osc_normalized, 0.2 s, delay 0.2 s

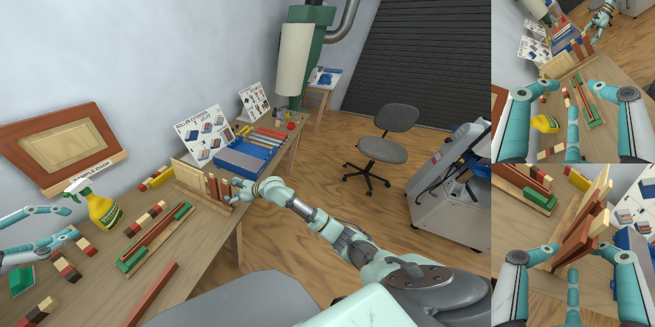R 582 -142 129, 64 52 -56, 63 -77 1, 50, tips 0 -33 147, 28 17 147, -29 17 146. L 436 291 350, 51 -72 -47, -82 -57 0, 49, tips 0 33 147, 28 -16 147, -28 -17 147. Base. Head -21 40. Camera 105 -29 709, 71 -27 -64, -36 -93 0

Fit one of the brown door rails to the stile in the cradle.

[0.016, 0.011, -0.014, 0.000, 0.000, 0.000, 0.29, 0.000, 0.000, 0.000, 0.000, 0.000, 0.000, 0.000, 0.000, 0.000, 0.000, 0.000, 0.000, 0.000, 0.000, 0.000, 0.30, 0.000, 0.000, 0.000, 0.000, 0.000, 0.000, 0.000, 0.000, 0.000, 0.000, 0.000, 0.000, 0.000, 0.000]
